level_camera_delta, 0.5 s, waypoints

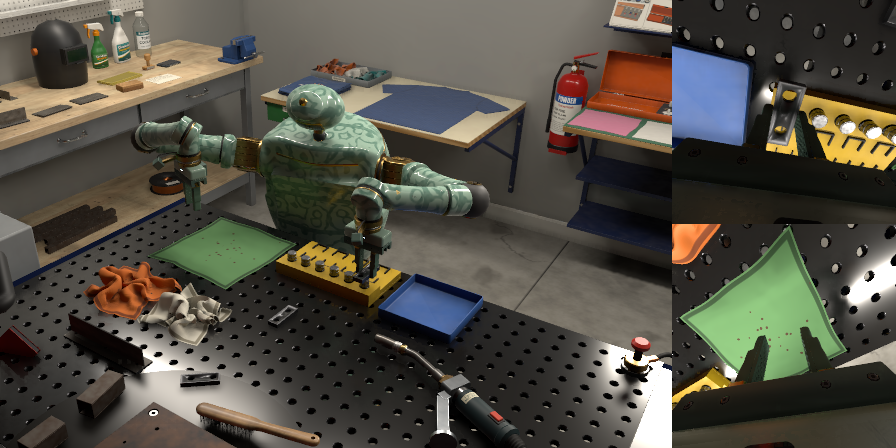R -397 876 1781, 0 100 0, -58 0 81, 42. L 86 930 1511, -1 100 -1, -83 0 56, 29. Base. Camera 1026, 0 47 88, 100 -1 0

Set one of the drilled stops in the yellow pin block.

R500500500500500500500 L529504587501500500486 B500500500
